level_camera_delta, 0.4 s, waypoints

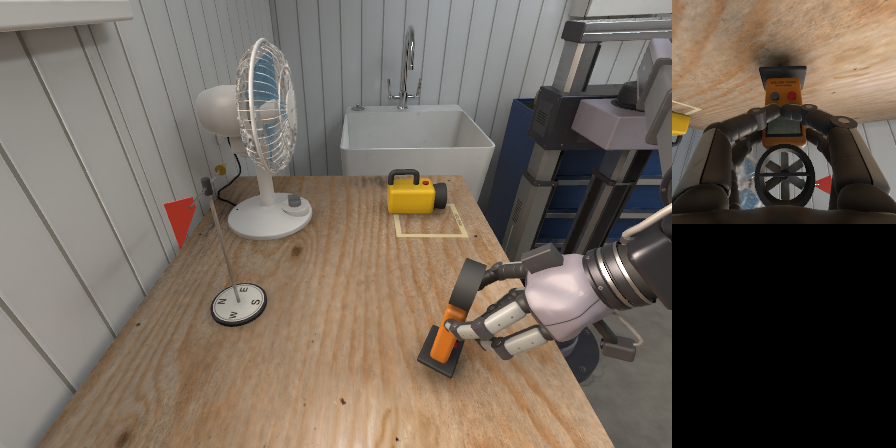R 158 343 294, -58 73 35, -52 0 -85, 0, tips 18 -10 140, 18 4 137, -18 31 146, -18 -31 146. Camera 1314, -2 55 83, 100 4 0

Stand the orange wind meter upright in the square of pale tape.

R512500564500490500513t500490504i500511506m500481495r500519495
